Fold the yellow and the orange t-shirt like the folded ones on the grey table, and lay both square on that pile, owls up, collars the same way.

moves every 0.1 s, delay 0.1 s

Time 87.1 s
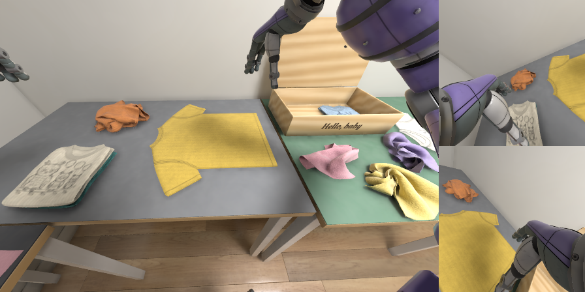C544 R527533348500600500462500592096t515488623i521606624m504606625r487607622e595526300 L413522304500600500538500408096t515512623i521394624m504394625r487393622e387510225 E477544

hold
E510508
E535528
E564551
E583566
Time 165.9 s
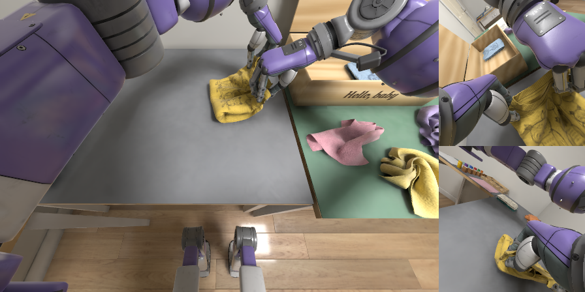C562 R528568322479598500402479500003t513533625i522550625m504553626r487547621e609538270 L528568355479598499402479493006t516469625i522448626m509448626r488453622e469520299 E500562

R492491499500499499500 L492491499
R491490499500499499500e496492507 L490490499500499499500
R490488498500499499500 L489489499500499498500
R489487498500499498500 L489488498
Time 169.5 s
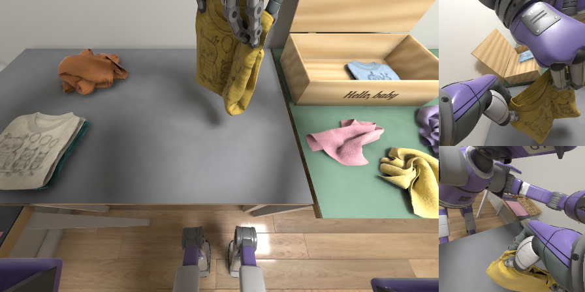C562 R513526307500600499414500450003t515533625i522550625m504552626r487547621e586514291 L496526336500600500415500447005t514468625i522448626m509447627r488453622e415501288 E500562

hold
hold
hold
hold
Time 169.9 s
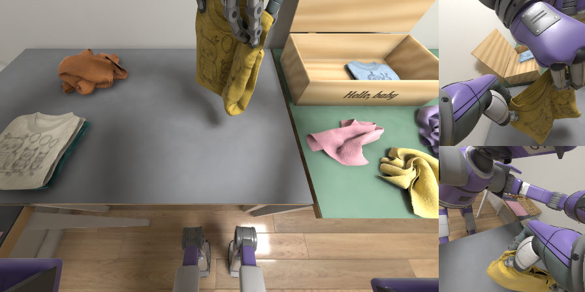C562 R513526307500600499414500450003t515533625i522550625m504552626r487547621e586514291 L496526336500600500415500447005t514468625i522448626m509447627r488453622e415501288 E500562

hold
hold
hold
hold
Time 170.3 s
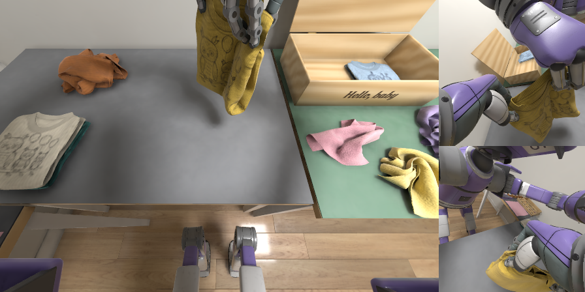C562 R513526307500600499414500450003t515533625i522550626m504552626r487547621e586514291 L496526336500600500415500447005t514468625i522448626m509447627r488453622e415501288 E500562

hold
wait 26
B500500501
B500501507
B500503516
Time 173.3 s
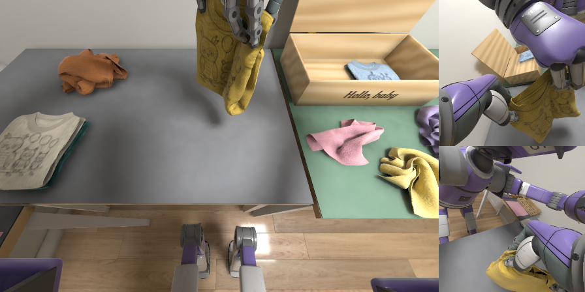C562 R513526307500600499414500450003t515533625i522550626m504552626r487547621e586514292 L496526336500600500415500447005t514468625i522448626m509447627r488453622e414501288 E500562

B501504527
B501506536
B501507545
B502509553
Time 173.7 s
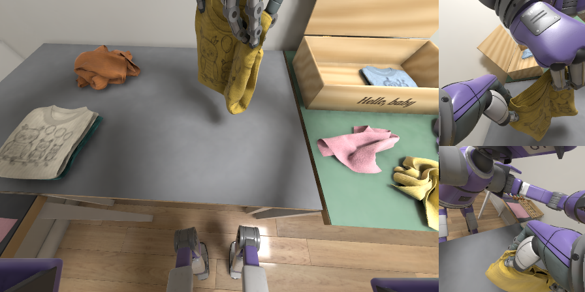C562 R513526307500600499414500450003t515533625i522550626m504552626r487547621e586514291 L496526336500600500415500447005t514468625i522448626m509447627r488453622e415501288 E500562

B502510562
B502511568
B502512573
B502513579
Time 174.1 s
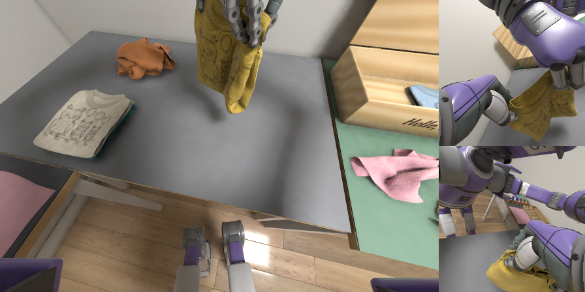C562 R513526307500600499414500450003t515533625i522550626m504552626r487547621e586514291 L496526336500600500415500447005t513468625i522448626m509447627r488453622e415501288 E500562

B502513582
B502514584
B502514587
B502514586
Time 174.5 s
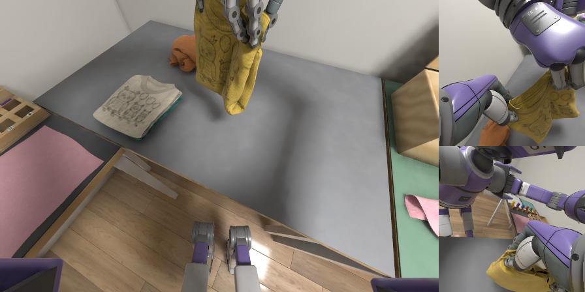C562 R513526307500600499414500450003t515533625i522550626m504552626r487547621e586514291 L496526336500600500415500447005t512468625i522448626m509447627r488453622e415501288 E500562

B502514585
B502514582
B502513578
B502512575
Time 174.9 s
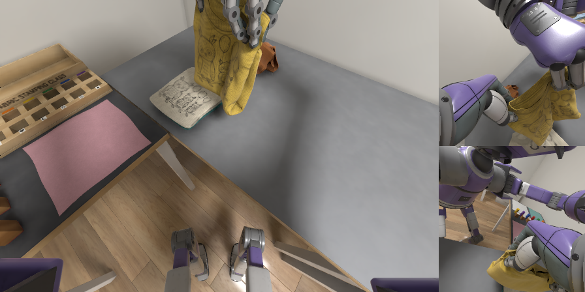C562 R513526307500600499414500450003t516533625i522550626m504552626r487547621e586514291 L496526336500600500415500447005t511467625i522448626m509447627r488452622e415501288 E500562

B502511569
B501510561
B501509555
Lt509463484 B501507546
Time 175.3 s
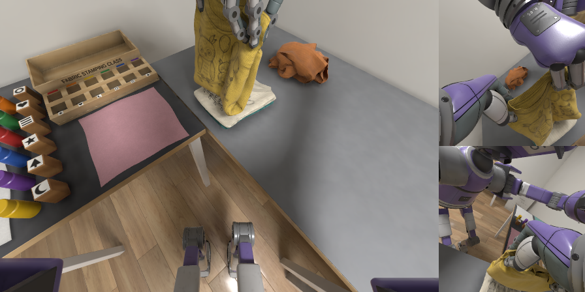C562 R513526307500600499414500450003t516533625i522550626m504552626r487547621e584514293 L496526336500600500415500447005t510467625i522448626m509447627r488452622e413501286 E500562

B501506537
B501504527
B501503518
hold
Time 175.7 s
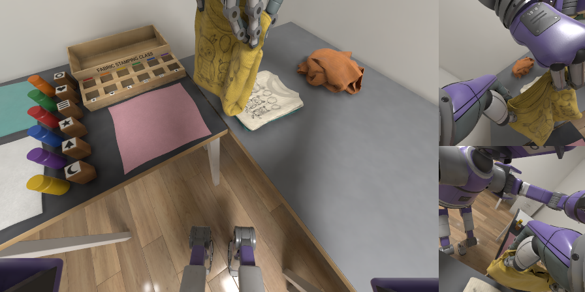C562 R513526307500600499414500450003t516533625i522550626m504552626r487547621e586514291 L496526336500600500415500447005t509467625i522448626m509447627r488452622e415501288 E500562

hold
hold
hold
hold
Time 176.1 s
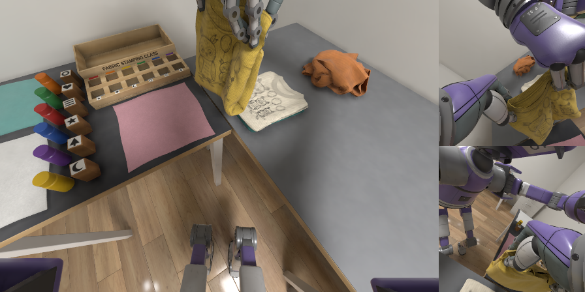C562 R513526307500600499414500450003t516533625i522550626m504552626r487547621e586514291 L496526336500600500415500447005t509467625i522449626m510446627r488452622e415501288 E500562

L500500500
hold
hold
hold
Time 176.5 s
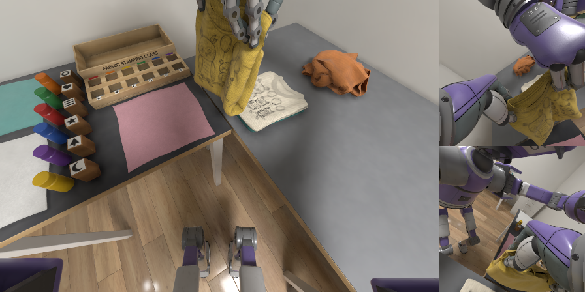C562 R513526307500600499414500450003t516533625i522550626m504552626r487547621e586514291 L496526336500600500415500447005t509467625i522449626m510446627r488452622e415501288 E500562

hold
hold
hold
hold
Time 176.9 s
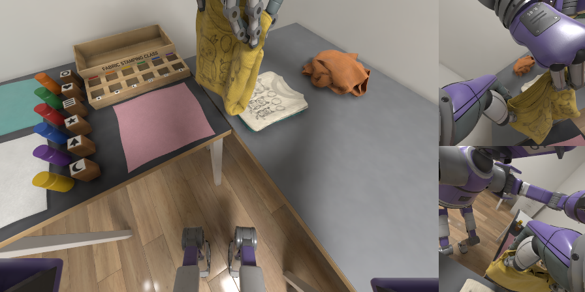C562 R513526307500600499414500450003t516533625i522550626m504552626r487547621e586514291 L497526336500600500415500447005t509467625i522449626m510446627r488452622e415501288 E500562

hold
hold
hold
hold
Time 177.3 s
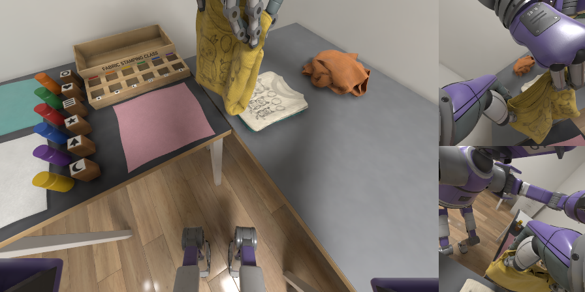C562 R513526307500600499414500450003t516533625i522550626m504552626r487547621e586514291 L497526336500600500415500447005t509467625i522449626m510446627r488452622e415501288 E500562

hold
hold
hold
hold
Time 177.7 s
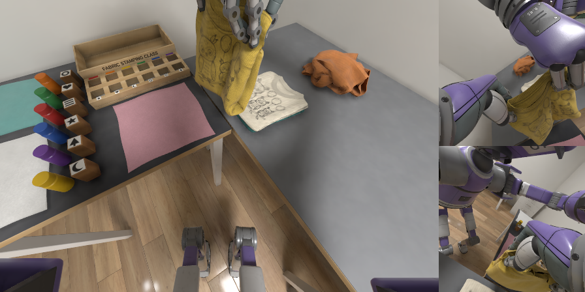C562 R513526307500600499414500450003t516533625i522550626m504552626r487547621e586514291 L496526336500600500415500447005t509467625i522449626m510446627r488452622e415501288 E500562

hold
hold
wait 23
R504501500 L503501501
R508502501 L507502501
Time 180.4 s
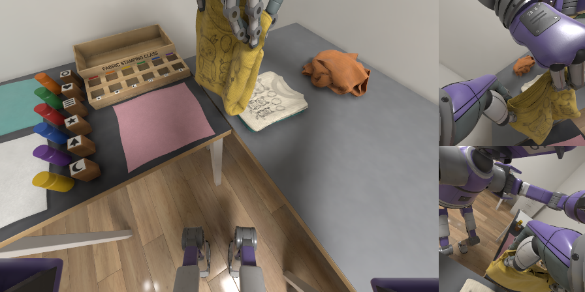C562 R513526307500600499414500450003t516533625i522550626m504552626r487547621e586514291 L496526336500600500415500447005t509467625i522449626m510446627r488452622e415501288 E500562

R511504501 L510504502
R512505502 L511505502
R513506502 L512506502
R513507502 L512507503
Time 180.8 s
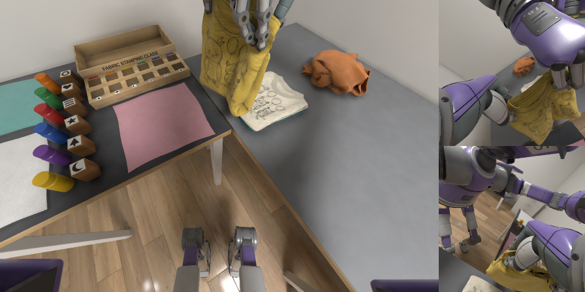C562 R517527308500600499414500450003t516533625i522550626m504552626r487547621e589516290 L500527337500600500415500447005t509467625i522449626m510446627r488452622e418501290 E500562

R514509502 L513509503
R513510503 L512510503
R512512503 L511512504500499500500
R511514503500500501500 L510513504
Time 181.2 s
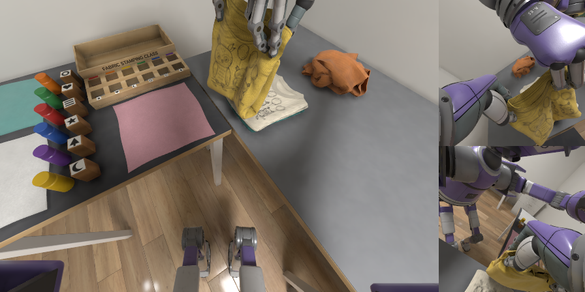C562 R522531309500600499414500450003t516533625i522550626m504552626r487547621e593519288 L505531338500600500415500447005t509467625i522449626m510446627r488452622e421502292 E500562

R510516503499500502500 L509516504499499502500
R509518504498500503500 L508518504498499503500
R509517505498500503500 L509517505498499504500e513501505
R511514506498500503500e509507493 L511514507498499503500e515499506
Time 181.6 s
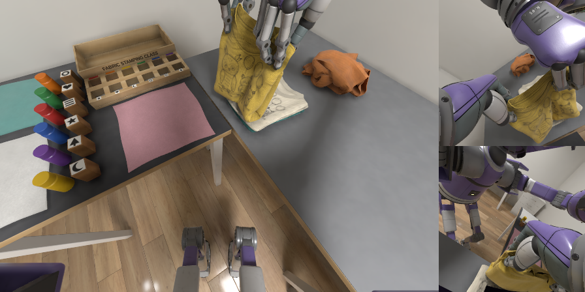C562 R526537310497600498414497450003t516533625i522550626m504552626r487547621e596523285 L509537339497600498416497446005t509467625i522449626m510446627r488452622e425504294 E500562

R515509507498500503500 L514509508498499503500
R518507509498500503500 L517507510498499503500
R519507511498500503500 L518507511498499503500
R518507511498500503500 L518507511498499503500
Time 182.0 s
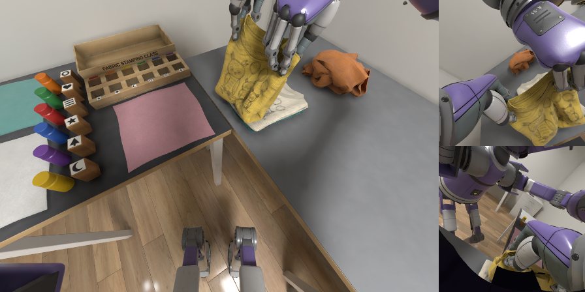C562 R532542313493600495414491450003t516533625i522550626m504552626r487547621e599526283 L515542342493600495417491445004t508467625i522449626m510446627r488452622e433504297 E500562

R517507509499500503500 L516508510498499503500
R516509508499500503500 L515509509499500503500
R515510508499500502500 L513509509499500502500
R513510507499500502500 L512509508499500502500
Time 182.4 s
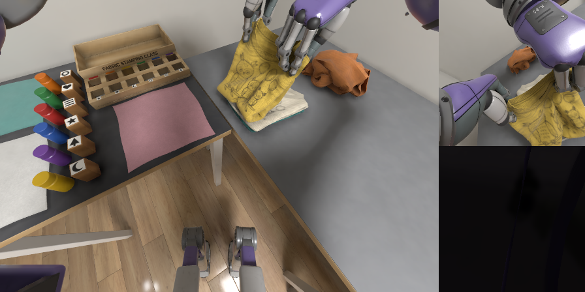C562 R538545317488599493415486450003t516533625i522550626m504552626r487547621e601528281 L521545346489599492418486444004t508467625i522449626m510447627r488452622e444505299 E500562

R511509506499500501500 L511510507499500502500
R511509506499500501500 L510510506499500502500
R509509505499500501500 L509509506
R508509504499500501500 L507509505500500501500
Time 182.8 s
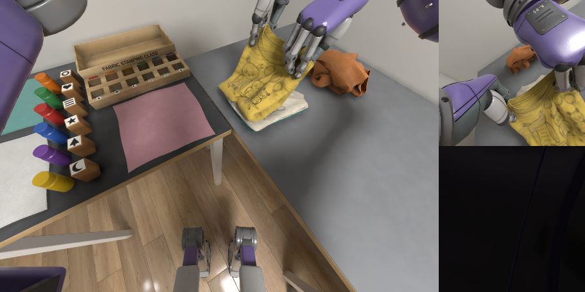C562 R543549320486599491415483450003t516533625i522550626m504552626r487547621e602530280 L526549349486599490419483444004t508467625i522449626m510447627r488452622e452507300 E500562

R507508503499501501500 L506508504500500501500
R506507503 L505506504499500501500
R504504502500500501500 L503504503
L501501501500500501500
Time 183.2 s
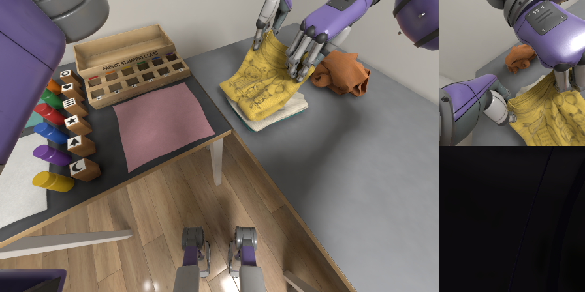C562 R546553322484598490415481451003t516533625i522550626m504552626r487547621e602532280 L529553351485598489419481445004t508467625i522449626m510447627r488452622e458509300 E500562

L499500500
hold
hold
hold
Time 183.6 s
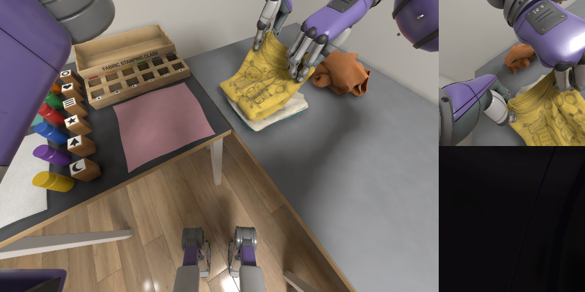C562 R546553322483598490416481450003t516533625i522550626m504552626r487547621e602532280 L529553351484598489419481445004t508467625i522449626m510447627r488452622e458509300 E500562

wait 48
R502502500501501499500 L501502502
R503505501502502499500 L503505503
R505508503502503500500 L505508504
R506510503502503500500e507500493 L505510504499501501500
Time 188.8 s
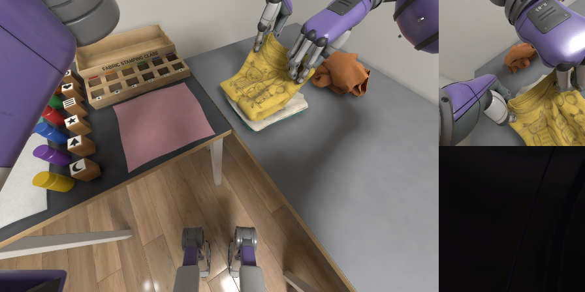C562 R547554322484598492415482451003t516533625i522550626m504552626r487547621e603533279 L530554352484598489419481445004t508467625i522449626m510447627r488452622e459510300 E500562

R507512503503503500500 L506511504
R507512503504503500500 L506512505
R507513503504504500500 L506514505500501501500
R507515504504504500500 L506515505
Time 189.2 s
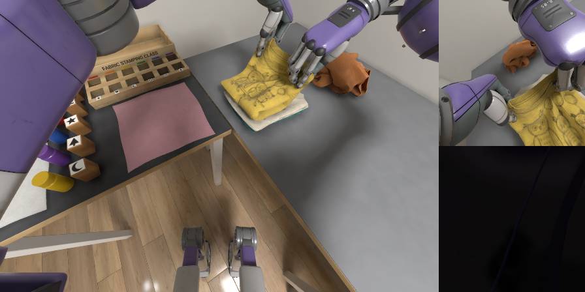C562 R550559324483599497413484454003t516533625i522550626m504552626r487547621e605533276 L533559353483598488419479446004t508467625i522449626m510447627r488452622e464512300 E500562

R507516503504504500500 L506516505500501502500
R507516503504503500500 L506516505
R507516503503503501500 L506516505499500501500
R506516502 L505515504
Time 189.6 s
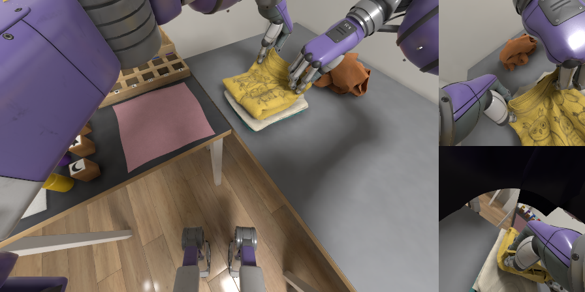C562 R553565326483598503411486457003t516533625i522550626m504552626r487548621e608536273 L535565355481597488419478447004t508467625i522449626m510447627r488452622e470516299 E500562

R505516502501502502500 L504516504500501501500
R505515502501501502500 L503515504
R505513502 L503514503500501501500
R504512501501501501500 L502512503
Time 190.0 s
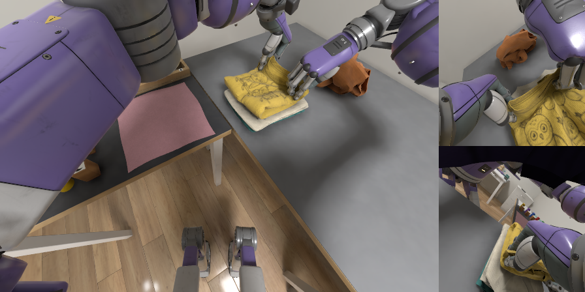C562 R555572327480598505411484458003t516533625i522550626m504552626r487548621e609539271 L538572356480597487418476448004t508467625i522449626m510447627r488452622e477520297 E500562

R503511501 L501511502
R503511500500501501500 L500510502
L500508502
R503509501499501499500
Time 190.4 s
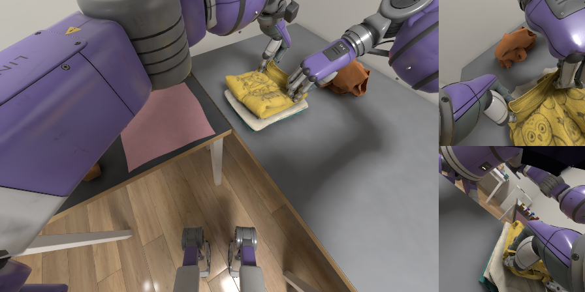C562 R555573327478597506411482459002t515534625i522551626m504552626r487548621e609540270 L538574357480597487418476448004t508467625i522449626m509447627r488452622e479522297 E500562

hold
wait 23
L499506502
R502505500t503531487i498483492m500493496r501500499 L499504502500501499500t509469488i498514493m495511494r499497500
R502502501500500498500t501510496i499502499m500508499r500514501 L500501502500501498500t507490497i500494501m495496498r499486501
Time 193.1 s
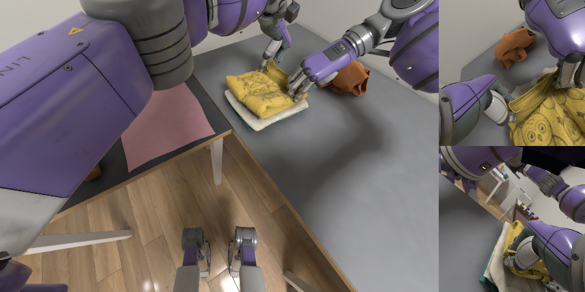C562 R555573327478597506410482459002t515534625i522551626m504552626r487548621e609540270 L539574357479597488418476447004t508467625i522449626m509447627r488452622e480522297 E500562

R502500501t500487500i500520501m500520500r499524502 L501499502501500497500t507511500i500480501m496480499r499477501e491496504
R502499501500501498500t500478500i501523500m500523500r500524500 L502499502t506519500i499476499m499477498r500477500
R501498501500501498500t501476500i501521499m500519500r501515499 L502499501501500497500t504522500i499479498m500481498r502486499
R501498501501501498500t500489500i501518497r501509499 L502499500501500497500t502517499i499486498m500491499r501491499
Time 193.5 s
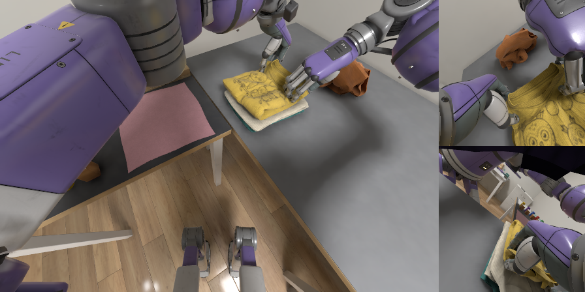C562 R556573327480598506410484459029t515524625i521568627m504570625r487571623e609539270 L539573357482598489418478448030t514475624i521431626m504429626r486430623e478521297 E500562

R500499501501500498500t500498500i500507499m500503500 L501499501502500498500t502511499i500492499r500494499
R501499501501500498500i500501500 L502499501502500498500t501506499i500499500
R501499501501501498500i500497501 L502499501501500498500i500503501m500501500
R502499501501501498500 L502499501501500498500t499496501
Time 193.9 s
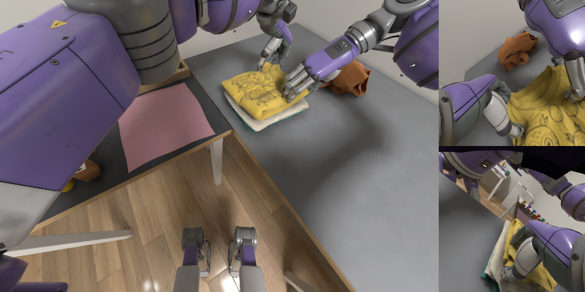C562 R557573328483598507409487460051t515514625i521582625m504579625r488580622e609539270 L540573358485598491417482447059t516492623i521417625m504420625r487420622e475521298 E500562

R502499501501501498500 L503499501501500498500t499494501
R502500501 L502500501501500497500t499494501
R502500502501501498500 L502500501501500497500
R503500502 L502500502501500498500
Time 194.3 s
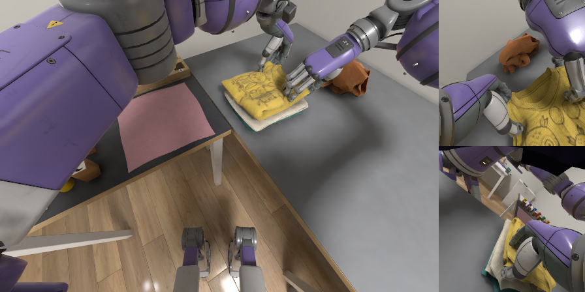C562 R558572328485599509409490461050t515514625i521580625m504579625r488580622e610538270 L541573358488599492416486447052t515488624i521421625m504421625r487420622e473521298 E500562

R503499502501500498500 L503500502502500498500t500498500
R503500501501500498500 L503500501t500499500
R502500501500501498500 L502500501501500498500
R503500502500501498500 L502500501501500498500
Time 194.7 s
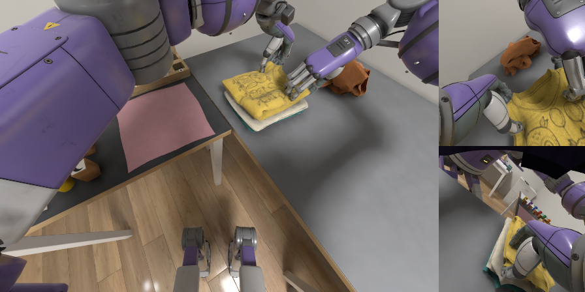C562 R559572329488599510408493461050t515514625i521580625m504579625r488580622e610537270 L542573359491599494416489447050t515486624i521421625m504421625r487420622e472522299 E500562

hold
hold
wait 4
L501500501
hold
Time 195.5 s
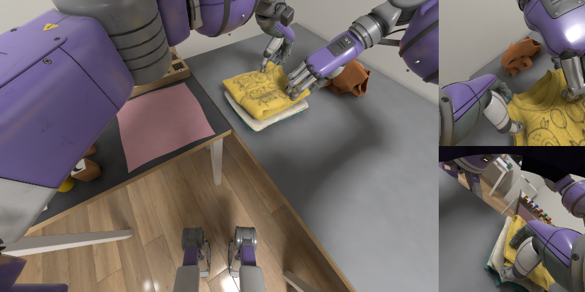C562 R560572329490599511408495462050t515514625i521580625m504579625r488580622e610537270 L542573359492600495416491447050t515486625i521421625m504421625r487420622e472522299 E500562

hold
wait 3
R501499500 L501499500500500499500
R502498501501501499500 L502498501501500499500
R503497502501502498500 L504497502501500499500
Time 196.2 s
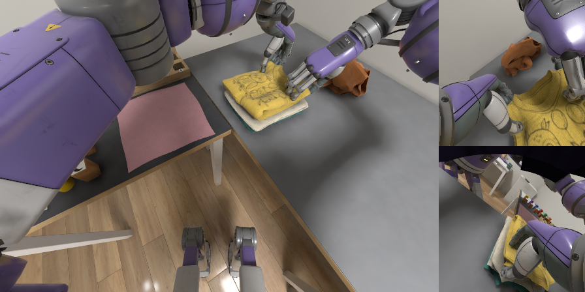C562 R560572329490599511408495462050t515514625i521580625m504579625r488580622e610537270 L543572360493600495416491447050t515486624i521421625m504421625r487420622e472522299 E500562

R504496502 L504496503501500498500
R504494502501501498500 L504494503501500498500
R504493502501502498500 L503493503501500498500
R504491501501503498500e503492498 L502490502502499498500
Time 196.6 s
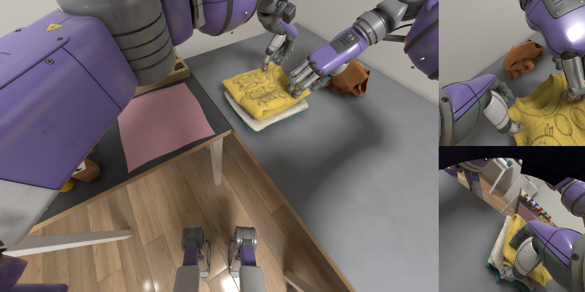C562 R561570330493599512407497464050t515514625i521580625m504579625r488580622e610536270 L544571361495600497416494447050t515486624i521421625m504421625r487420622e473522298 E500562

R505489501500505498500 L501489501502499498500
R504485501500508499500 L498486500502498498500
R504483499500510500500 L497483500501497497500
R505479498500512500500 L495479500502496497500
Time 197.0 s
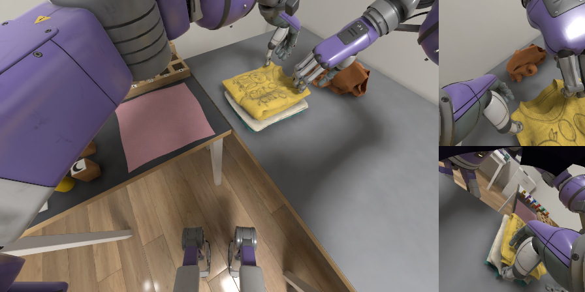C562 R563566331496599513404500471050t515514625i521580625m504579625r488580622e611533269 L545566361498600499416498445050t515486624i521421625m504421625r487420622e471520299 E500562

R505477497500513500500 L495476499502496497500
R505476497500513500500 L494475499502496498500
R506477496500512500500 L493476499501496498500
R507479495500514501500 L491478499501496497500e484485501
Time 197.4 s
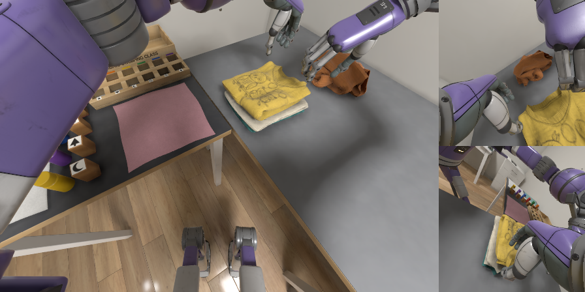C562 R565557330499599514401500488050t515514625i521580625m504579625r488580622e614530265 L543557361502600502420502441050t515486624i521421625m504421625r487420622e465515300 E500562

R509482494499516501500 L490480499502496497500
R511484492499517502500 L487482498502495498500
R512484491499518503500 L485483498502495499500
R514486488499519503500 L482484497501494499500
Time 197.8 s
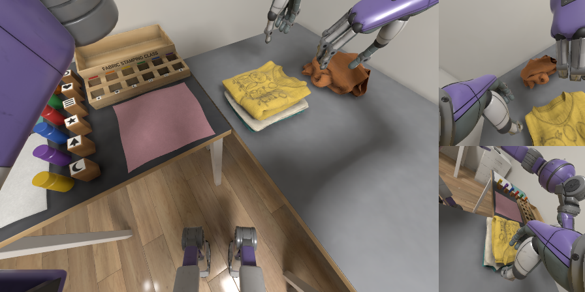C562 R569548327500599513400499510050t515514625i521580625m504579625r488580622e618527259 L539548361505600505424507436050t515486624i521421625m504421625r487420622e457509300 E500562

R515487486498518503500 L480485496501494498500
R517489484498517503500 L478486496501495498500
R517490484499516503500 L477488496501495499500
R517491483499516503500 L477489496501495499500e476489495
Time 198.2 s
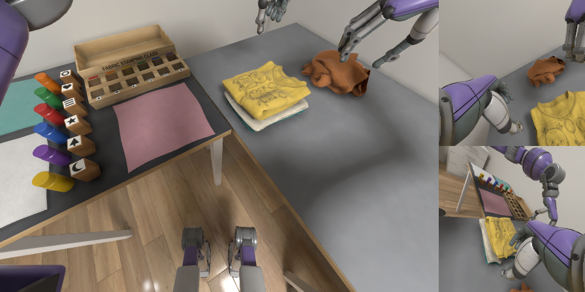C562 R575543322499599511406495535050t515514625i521580625m504579625r488580622e623524248 L531542359507599507429510430050t515486624i521421625m504421625r487420622e447505299 E500562

R516492483499515503500 L477490495501496499500
R515493484499513502500 L478492495501497499500
R514495486499512502500 L480493496501497499500
R512496488499510502500 L483494497501497499500
